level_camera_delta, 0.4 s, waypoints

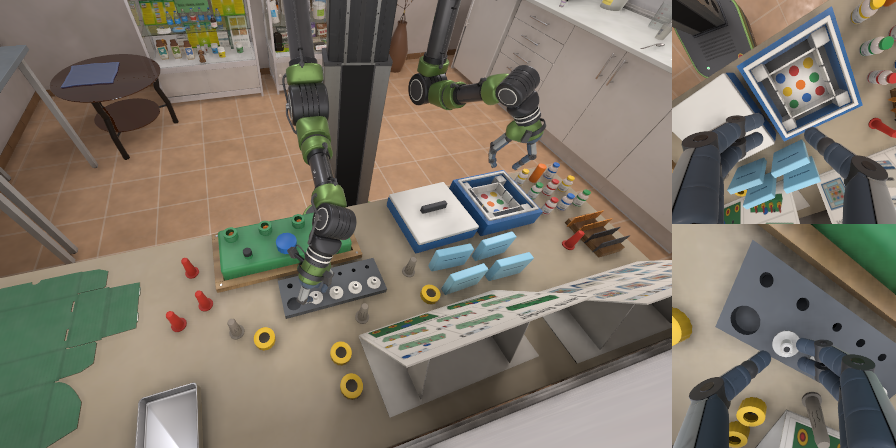R -26 755 378, 0 100 0, 59 0 81, 28, tips 0 -23 145, 12 22 147, -12 22 146. L 532 597 734, 0 100 0, 96 0 -28, 44, tips 0 31 145, 12 -30 147, -12 -30 147. Base. Camera 814, 3 78 63, 100 -4 0

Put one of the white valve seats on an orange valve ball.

R500517501500500500491t500504500i500495500m500495500 L500500500500500500501t500500500i500500500m500500500 B500500500
